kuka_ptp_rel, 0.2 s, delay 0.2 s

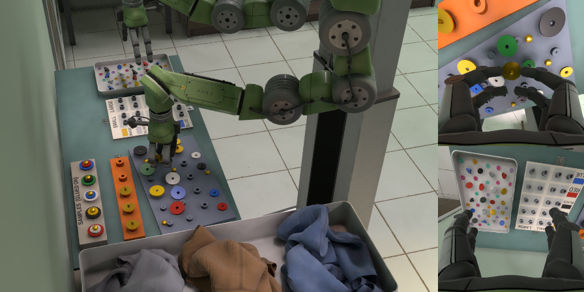R joints 35 -27 94 48 115 153 -10, 395 -419 164, 0 0 -100, 0 100 0, 126, tips 18 -74 147, 18 74 147, -18 74 147, -18 -74 147. L joints -30 -15 73 42 44 -125 133, 450 -16 50, 0 0 -100, -51 -86 0, 25, tips 18 21 131, 18 -20 131, -18 -13 128, -18 13 128. Torso joints 717. Base. Camera 803 1208 1174, -30 -70 -65, -92 38 0

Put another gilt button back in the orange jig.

R: PTP_REL {A1 0.02, A2 -0.05, A3 0.03, A4 0.03, A5 0.01, A6 0.00, A7 -0.02}
L: PTP_REL {A1 1.21, A2 6.94, A3 -4.99, A4 -3.56, A5 -1.43, A6 2.48, A7 -2.64}
L: GRIP(9.6)
